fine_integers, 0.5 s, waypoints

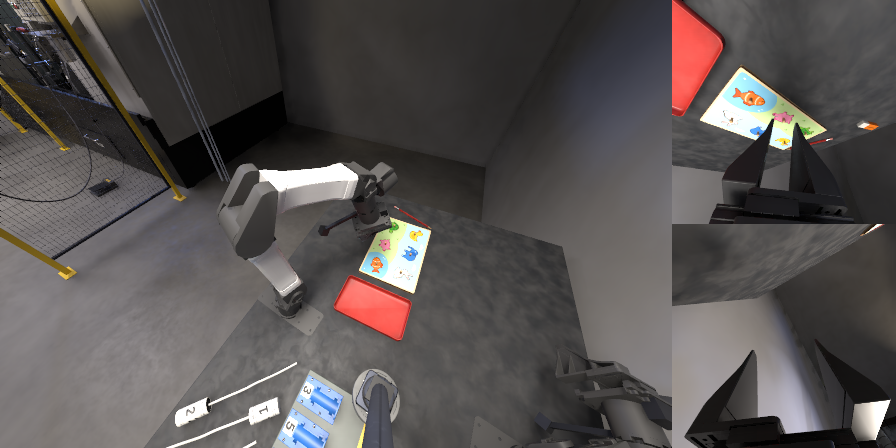R 267 -322 964, 98 14 -14, -10 96 28, 75. L 329 216 958, 32 -17 -93, 75 65 14, 26. Camera -93 43 1495, 57 36 -73, 54 -84 0
26707,-32180,96362,1201,17144,3163,7500,32854,21634,95813,11743,25080,-283,2645

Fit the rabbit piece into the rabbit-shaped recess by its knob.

26707,-32186,96358,1204,17144,3161,7500,32860,22683,96147,11005,25191,-269,2644
